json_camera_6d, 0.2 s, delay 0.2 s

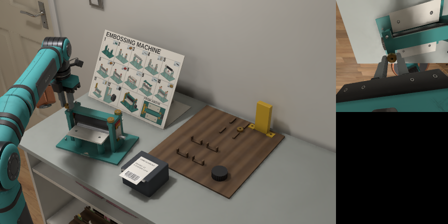R -366 -29 1684, 4 81 58, 91 22 -36, 24. Base. Camera 1117, -3 -81 -58
{"arm": {"position": [-0.366, -0.029, 1.684], "rotation": [0.418, -0.541, 0.730, 0.908, 0.215, -0.360], "gripper": 0.024}, "base": [0.000, 0.000, 0.000]}

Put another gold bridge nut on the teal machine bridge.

{"arm": {"position": [-0.366, -0.021, 1.689], "rotation": [0.418, -0.541, 0.730, 0.908, 0.215, -0.361], "gripper": 0.000}, "base": [0.000, 0.000, 0.000]}
